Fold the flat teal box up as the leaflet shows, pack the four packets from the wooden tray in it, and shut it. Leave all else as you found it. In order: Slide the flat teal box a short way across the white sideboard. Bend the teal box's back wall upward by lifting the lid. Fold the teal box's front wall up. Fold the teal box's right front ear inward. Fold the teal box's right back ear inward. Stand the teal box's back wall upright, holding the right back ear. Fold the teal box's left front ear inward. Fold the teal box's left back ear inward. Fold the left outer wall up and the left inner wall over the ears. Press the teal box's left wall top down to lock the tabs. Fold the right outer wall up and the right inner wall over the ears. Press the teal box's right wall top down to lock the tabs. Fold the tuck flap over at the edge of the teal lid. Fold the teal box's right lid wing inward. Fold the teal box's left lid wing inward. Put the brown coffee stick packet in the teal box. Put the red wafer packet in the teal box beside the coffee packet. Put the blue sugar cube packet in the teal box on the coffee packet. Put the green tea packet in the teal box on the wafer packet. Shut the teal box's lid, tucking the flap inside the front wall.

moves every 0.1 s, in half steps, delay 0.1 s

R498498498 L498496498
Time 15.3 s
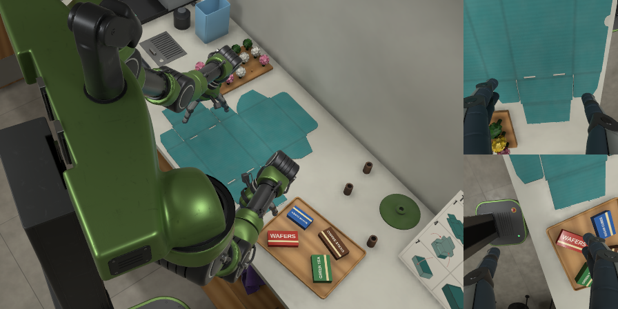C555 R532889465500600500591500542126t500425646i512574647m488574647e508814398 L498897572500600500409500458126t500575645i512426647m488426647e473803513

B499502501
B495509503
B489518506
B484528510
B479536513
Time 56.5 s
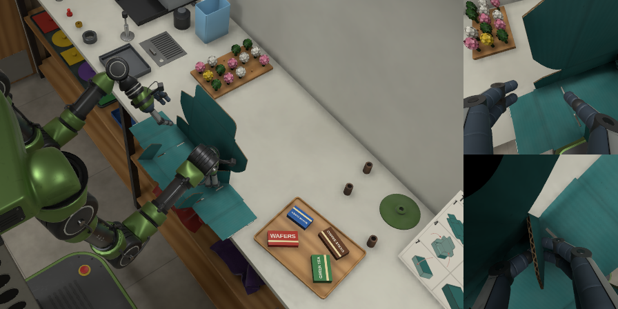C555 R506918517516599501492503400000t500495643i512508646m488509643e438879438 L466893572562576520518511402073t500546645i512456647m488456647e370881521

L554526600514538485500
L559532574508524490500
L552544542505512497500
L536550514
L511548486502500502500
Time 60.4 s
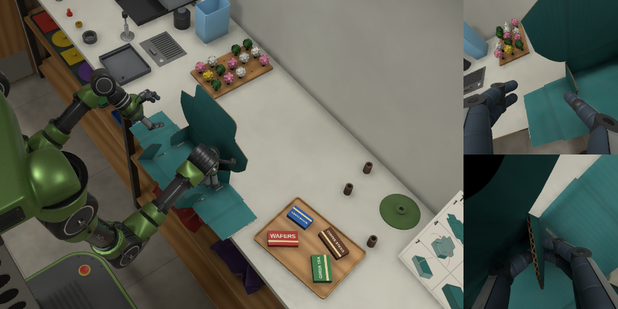C555 R506918517515599501492503400000t500495643i512508646m488509643e438879438 L457890566561567543525535410073t500546645i512456647m488456647e358883510

L484532507559522513500m500495500
L475540503584534520500m500496500
L469538499591540524500
L467530491594546529500
L465526484593552533500
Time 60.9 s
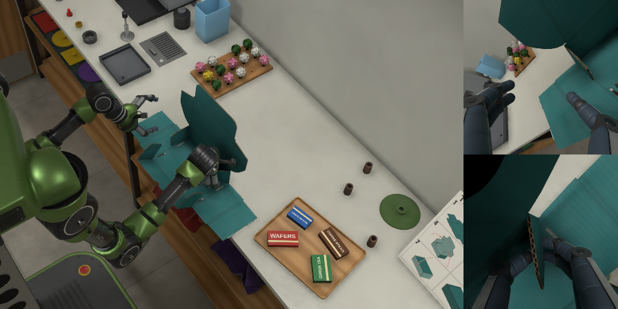C555 R506918517515599501492503400000t500495643i512508646m488509643e438879438 L453895567564550558504574432081t500549645i512451647m488452647e350883504

L462520475594558539500
L462518469595562545500
L461516463595566552500
L458516458594568555500
L455518453593570559500
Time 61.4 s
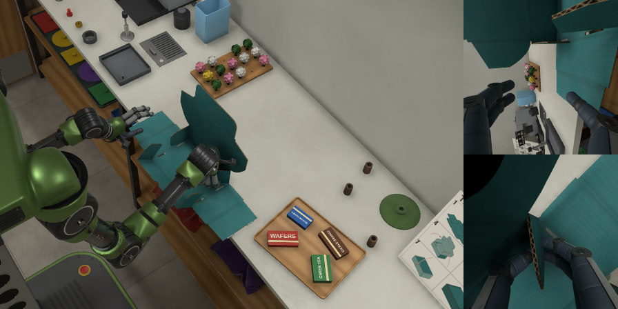C555 R506918517515599501492503400000t500495643i512508646m488509643e438879438 L445898561578531554462593501081t500550645i512451647m488451647e333881496

L453518451593572563500
L449520452593574570500
L445522453594574574500
L444528457593570571500
L449538462588566566500
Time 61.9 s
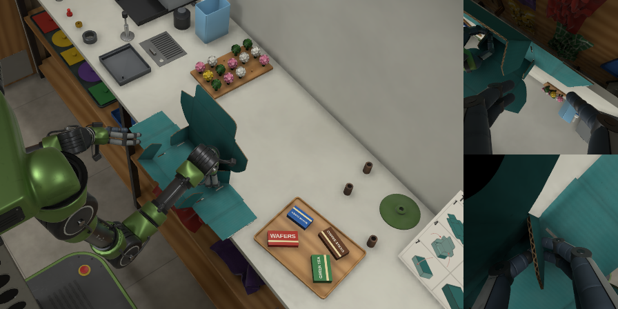C555 R506918517515599501492503400000t500495643i512508646m488509643e438879438 L434902549585542533450542576081t500550645i512451647m488451647e315874495

L468564470573556549500
L491590476559548531500
L515612479542538513500
L532618483530532503500
L553600493518526500500
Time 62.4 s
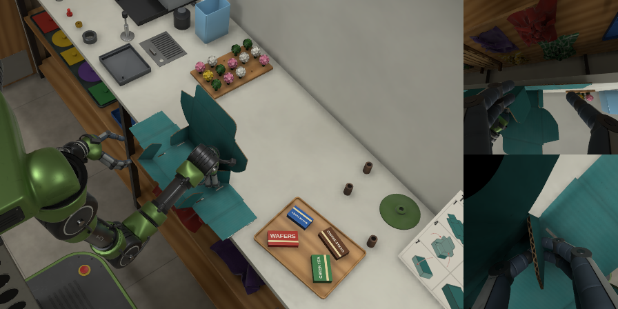C555 R506918517515599501492503400000t500495643i512508646m488509643e438879438 L429918543582551525478488597081t500550645i512451647m488451647e305869498

L566572506510522500500
L573538522503514505500
L571508532502508509500
L557478529507502516500
L538454521511498525500
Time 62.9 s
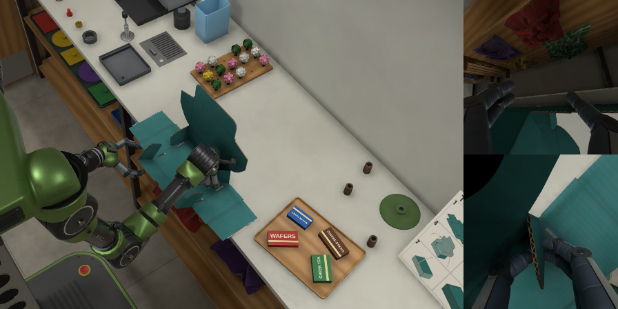C555 R506918517516599501492503400000t500495643i512508646m488509643e438879438 L442929545584551518490481598081t500550645i512451647m488451647e317876497

L525438509514500540500
R498536500 L518428500517506555500
L520426494520518570500t500501500
L523426489520526576500
L531430490520536576500
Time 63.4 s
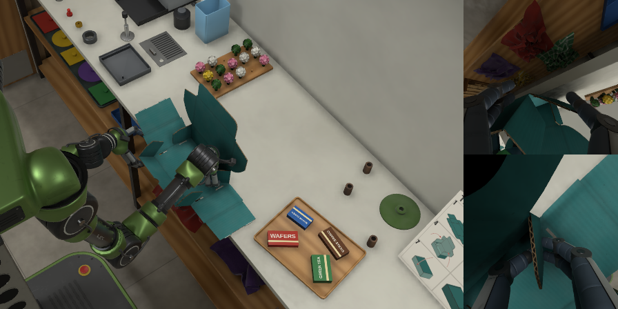C555 R506918518516599502492503400000t500494644i512508646m488508643e438879438 L446916547563574523503468595081t500549646i512451647m488451647e325879501

L537436492517540571500
L544444495511538560500
L550452495508532549500
L555460494504524536500
L555470492504516528500
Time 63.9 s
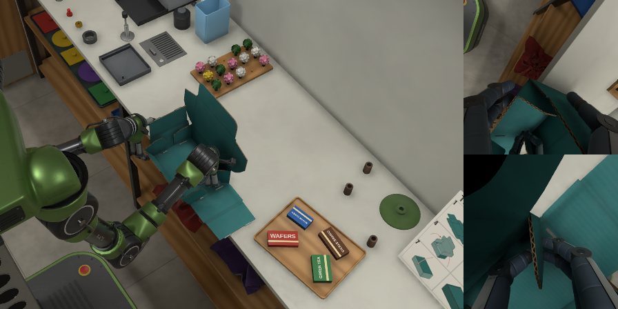C555 R506918518516599502492503400000t500494644i512508646m488508643e438879437 L453904545531593520540468586083t500550645i512451647m488450647e345883505

L541480492502508517500
Lm500503499
hold
hold
L504502501m500504500
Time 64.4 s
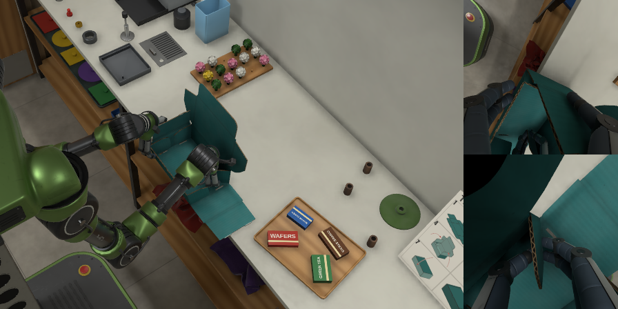C555 R506918518516599502492503400000t500494643i512508646m488508643e438879437 L459901544523595520547471583083t500550645i512451647m488450646e358883507

hold
L510500500504504499500
L519496498513512495500m500504501
L528496492518516494500m500504501
L534498483515512495500m500504501
L537502471506504501500
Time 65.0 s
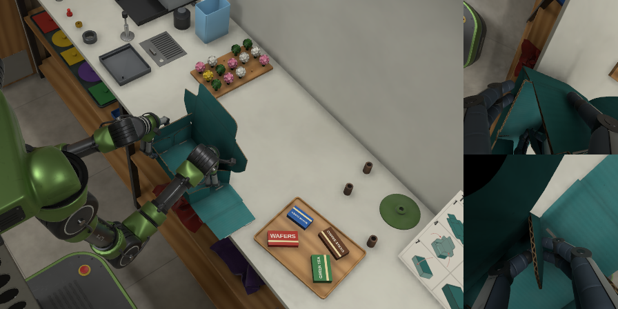C555 R506918518516599502492503400000t500494643i512508646m488508643e438879437 L461900543527593525551464578083t500551645i512451647m488450647e357883507

L541506464498496510500t500499500
L540512460488490518500m500505500
L540516460481488522500i500501500m500503500
L534522465474488527500t500492500i500505500m500506500
L528528473471490530500t500491500i500506500
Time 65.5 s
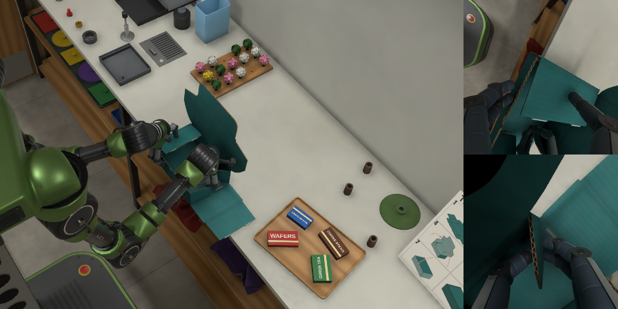C555 R506918518516599502492503400000t500494643i512508646m488508643e438879438 L467901536517596522550473582085t500552645i512451647m488450647e367883507

L522530482466494534500t500490500i500507500m500507500
L517534489466496535500t500490500i500507500m500509500
L512534501465502537500
L504536509469508538500t500496500
L497536522475518542500t500500501i500501500m500505500
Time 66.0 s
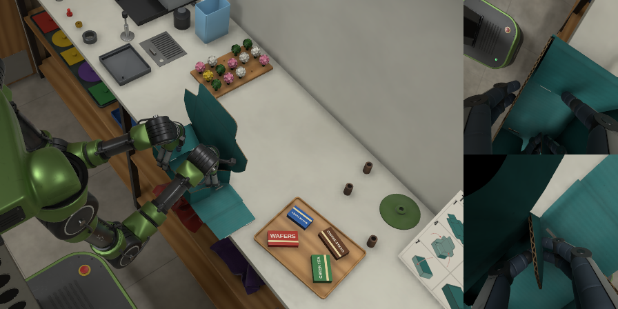C555 R506918518516599502492503400000t500494644i512508646m488508643e438879437 L470907532493600500551504586066t500540645i512460647m488454646e383879509

L487534530480530543500t500502500i500499500
L482526537489530539500t500503500m500503500
L480514535500520527500t500500501i500502500m500506500
L483502531509508516500i500502500
L484496527514498509500
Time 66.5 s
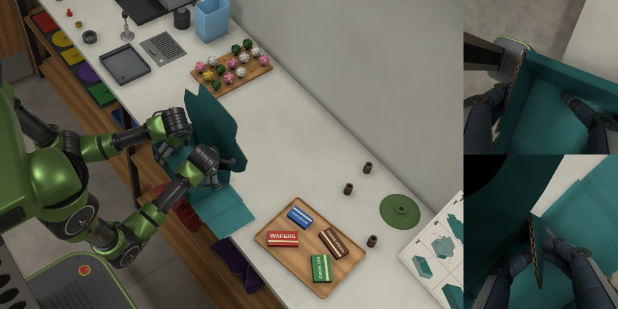C555 R506918518516599502492503400000t500494643i512508646m488508643e438879437 L467912537467594494561526575064t500540645i512461647m488457647e392875513

L486492526515492505500m500503500
L484492527516488503500t500502499
L481498529509492504500m500502500
L481510529497504505500
L482518527486516507500
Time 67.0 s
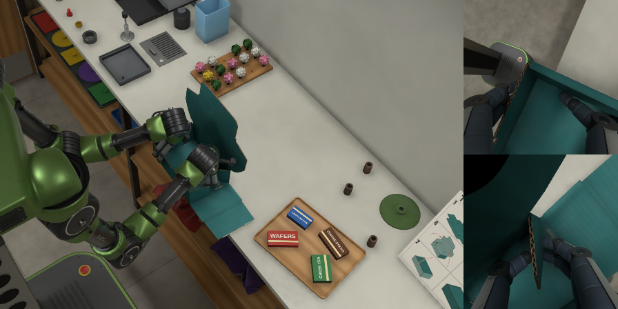C555 R506918518516599503492504400000t500494644i512507646m488507643e438879437 L465910541465594501559521578060t500537645i512462647m488459647e392875513

L482524525481522510500t500504501
L479528520481520512500
L478530518481514512500t500514502i500490500m500493500
L478526516485506511500
L485520513490502508500t500512501i500495500m500497500
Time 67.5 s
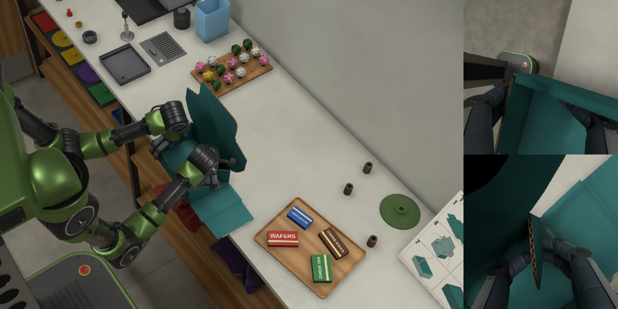C555 R506918518516599503492504400000t500493644i512507645m488506643e438879437 L463913544460591495568534565063t500537645i512458647m488457647e392875515

Lt500514500i500495500m500496500
Lt500515500
Lt500517500
Lt500519499
Lt500520499
Lt500521499
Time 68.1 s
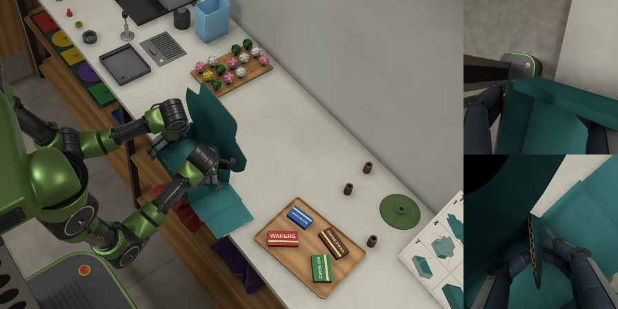C555 R506918518516599503492504400000t500493644i512507645m488506643e438879438 L462914544459591493569536562074t500542646i512452647m488451647e392875516

L496512509t500522498
Lt500523498
Lt500524497
L499512506502494502500t500524497
L506506491507488497500t500524497
L516500475512482492500t500524497
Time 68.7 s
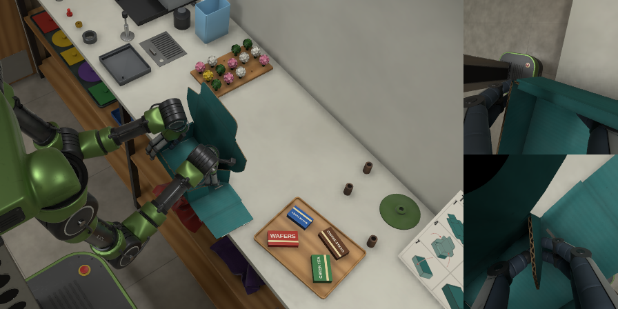C555 R506918518516599503492504400000t500493644i512507645m488506643e438879437 L461913544459591493569536563078t500546645i512451647m488451647e391875516

L518498475512484492500t500522497
Lt500513497
L508500493502496498500t500500499
L503500497t500485503
Lt500482503
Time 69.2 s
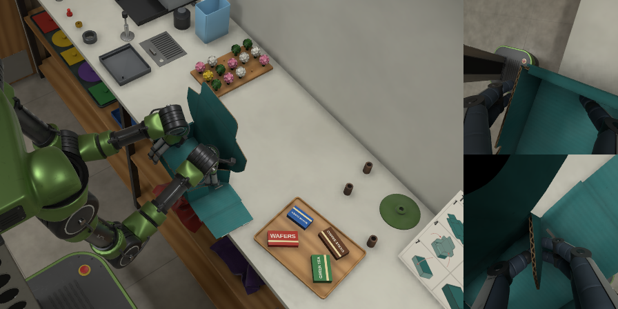C555 R506918518516599503492504400000t500493644i512507645m488506643e438879437 L464913540463593496565529570101t500569642i512451647m488451647e391876514

Lt500485503
Lt500492501
L500480502494498489500t500495500i500504500m500504500
L493442503484494468500t500496500
L490412510481492457500t500496500
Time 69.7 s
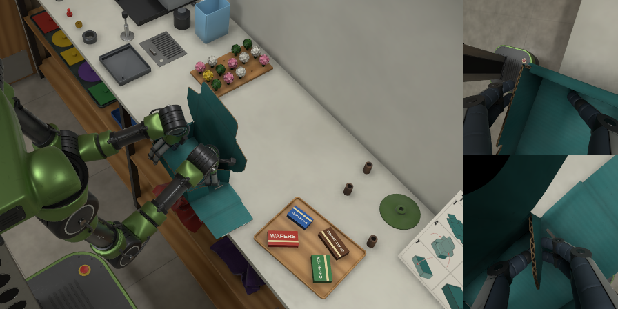C555 R506918518516599503492504400000t500493644i512507645m488506643e438879437 L464911540466594494566528570081t500550646i512453647m488453647e389877514

L494404519486494460500t500496500i500502500m500502500
L501422531495498474500t500486499i500510499m500510499
L508450541501500488500t500496500i500503500m500503500
L508482539503500495500t500501500i500499500m500499500
L504510528
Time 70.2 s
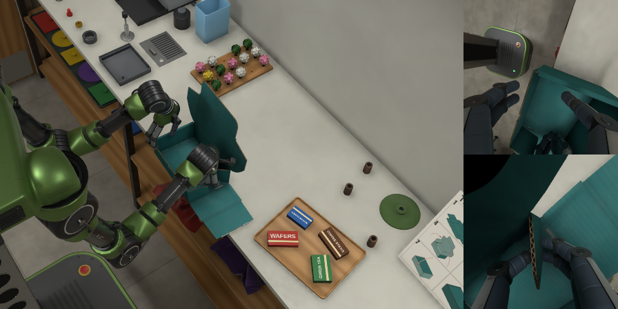C555 R506918518516599503492504400000t500493644i512507645m488506643e438879437 L463896544488598487569518570063t500540645i512460646m488460646e386878516

L503528513
L502538502
R500528492 L502534500
R500512492 L498532498
R500506492 L498530498t500505501
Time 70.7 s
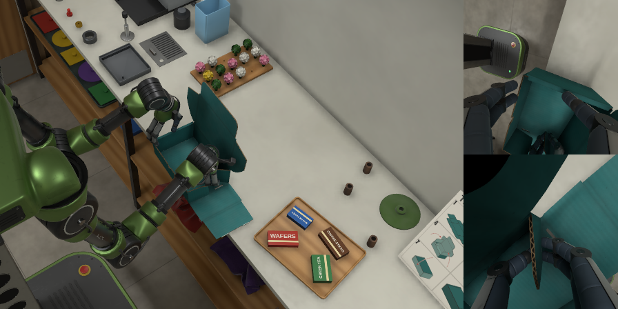C555 R506918518516599503492504400000t500493644i512507645m488506643e438879437 L464897548490599489569514571069t500542645i512456647m488456647e384878517

R499504494 L497528497494500507500
Lt500508502
Lt500510502
Lt500511502
R500506498 Lt500512502
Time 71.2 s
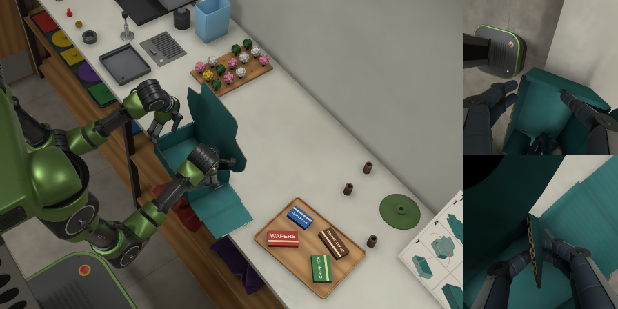C555 R505918518515599501492503400000t500493644i512506645m488506644e438879437 L464898548492599491569513571067t500540644i512456647m488456647e384878516

R500504498t500523487i500484492m500484493 Lt500513502
R500490500t500508497i500494498m500494498 Lt500514502
R498470502t500499500i500501500m500501500 Lt500514502
R497438503499498496500t500498500i500502500m500502500 Lt500515501
R493412505498492489500t500497499i500503499m500502499 L498524498t500516501
R493398496498480473500t500497499i500504499m500503499 L499502496489494504500
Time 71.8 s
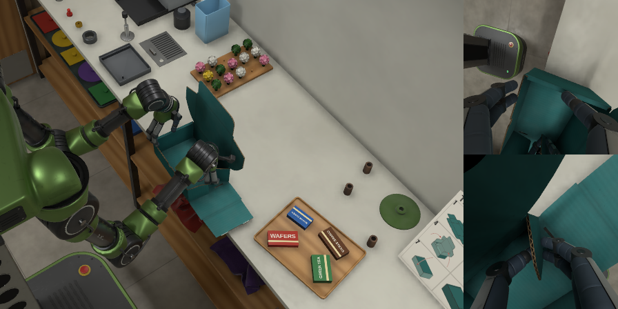C555 R505912518516599501493502400001t500490645i512508646m488509645e438879438 L464898548492599491569512572069t500542646i512456647m488456647e383878516

R494402482497466458500t500489500i500512500m500512500 L499478494482482498500t500517500
R500426461495448448500i500511501m500512502 L502460492467454484500
R510448443494436445500t500491501m500509502 L503450486455428472500t500506499
R514472437494438454500i500504501 L501456486453418469500t500492500
R514484444496446464500 L499472485457422474500t500489500
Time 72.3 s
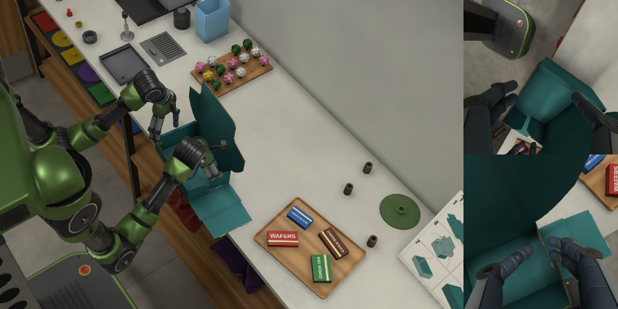C555 R506895512544589508524497403024t500479645i512520646m488520646e433881433 L465892546507596472549521585085t500558646i512456647m488456647e384878518

R515494452496452472500 L502486490460430479500t500489500
R518498455496454472500i500501500 L504494493459432481500
R520498445495444468500 L505498495449416481500
R523494431494432460500 L505502495439398480500
R520498416493426458500 L505504495430384483500
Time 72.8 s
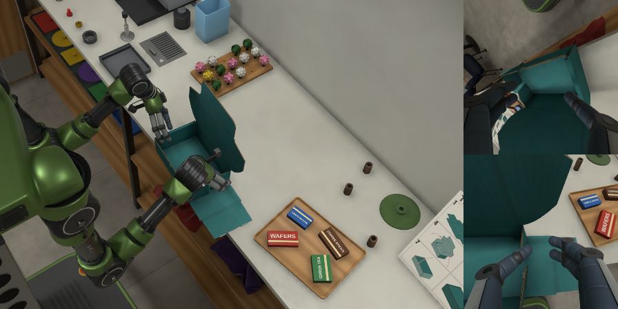C555 R510894501557578525556485419025t500478645i512521647m488521646e427883424 L467889544541580457504546589073t500546646i512456647m488456647e378880518

R514506407493430456500 L506504493428380484500
R504520397492440459500 L508504493429382489500
R494534386494452464500 L510504492430384491500
R488542377493460466500 L510502492429388495500
R485544380495466468500 L510502490431390497500
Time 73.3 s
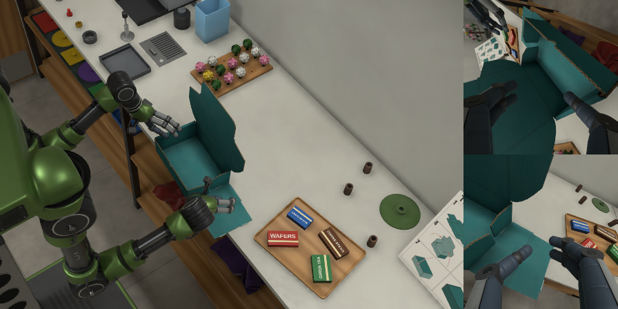C555 R512897478561561551579460453026t500478645i512521647m488521646e414883415 L470889543582554479452584526073t500546646i512456647m488456647e365883512

R488532413495478476500 L512502492431394499500
L514504493432396503500
L518506494431398507500
L522508495430398511500
L524510495428398513500
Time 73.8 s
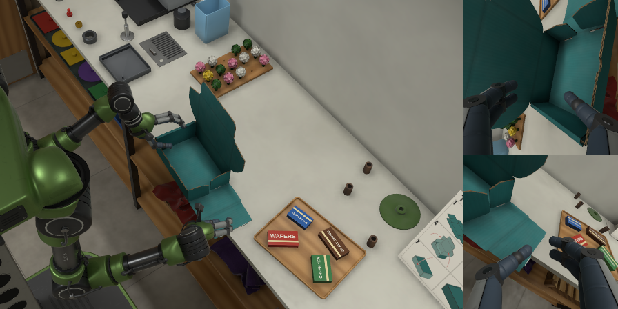C555 R511901467562555556578451462026t500478645i512521647m488521646e408883415 L473889542583554514457578455073t500546646i512456647m488456647e363883510

L524510493425398516500
L526510495423398522500
L525510497420398528500
L527514500421400532500
L527520500423406532500
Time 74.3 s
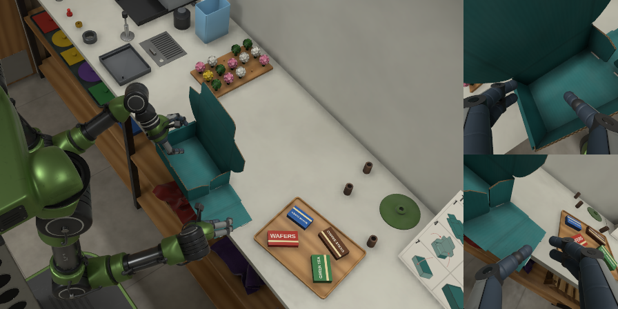C555 R511901467562556555578451462026t500478645i512521647m488521646e408883415 L478892542555578531503535406073t500546646i512456647m488456647e373881513

L527538500439426528500
L525556499457448519500
L522576501477472511500
L520584500
L514564501
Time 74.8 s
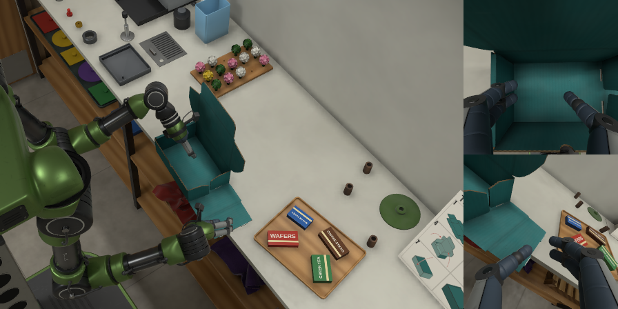C555 R511901467562556555578451462026t500478645i512521647m488521646e408883415 L484903542529594518541505409073t500546646i512456647m488456647e384878518

L506536499
hold
hold
hold
hold
hold
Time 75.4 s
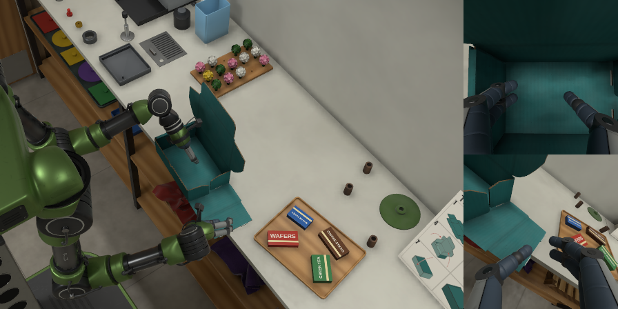C555 R511902467562556555578451462026t500478645i512521647m488521646e408883415 L485910542529594518542505409073t500546646i512456647m488456647e384878518

hold
R497498497 L497496497
R495496495 L495494497
hold
hold
R498498500
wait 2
R480532481501496496500t500494500i500505500m500506500 L502514502497502505500
R462566467499494494500t500486500i500514500m500514500 L507530508494502509500
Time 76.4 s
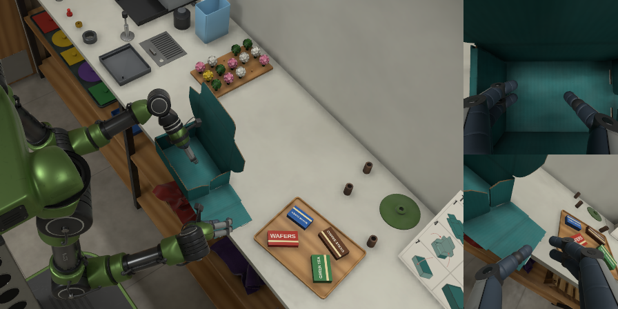C555 R511901467562556555578451462026t500478645i512521647m488521646e407883415 L485909541529594518541505409073t500546646i512456647m488456647e383878517

R456594466500494492500t500478500i500522500m500522500 L510544510491504512500
R467594483501496494500i500519500m500519500 L512550513491504514500
R488578508503496497500t500488500 L512550513490504516500
R508558528507498497500 L512548513491504514500
R523526544508498500500 L507536508494504511500
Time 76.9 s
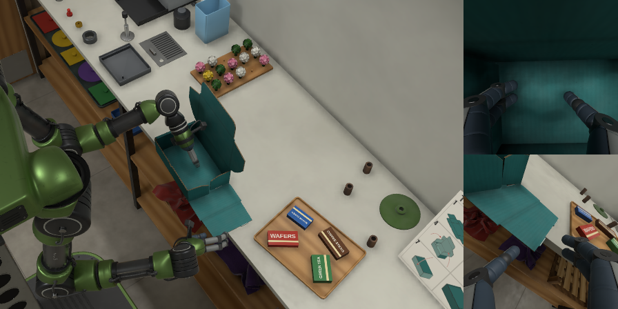C555 R505917463562553558578448464068t500457645i512542647m488542647e398881415 L487917543521597512539503408073t500546646i512456647m488456646e389876521

R530500552512500503500 L501536504
R525466544510504508500
R514440532511512515500 Lm500501502
R502418521511520525500 Lm500502502
R494408517511528533500 Lm500502503
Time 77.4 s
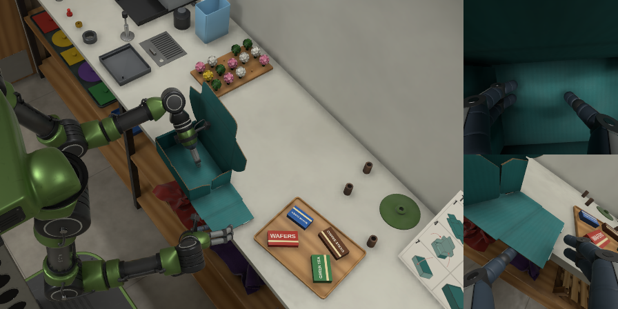C555 R509916471562550561578453459072t500454645i512544647m488544646e404882414 L488917544517598509537502407074t500546645i512456647m488455645e393873523

R489406522512534537500 Lt500499501
R485410530513540542500
R479418538514542540500t500501500 Lm500502503
R475424550514544538500
R474438564513544534500t500501500
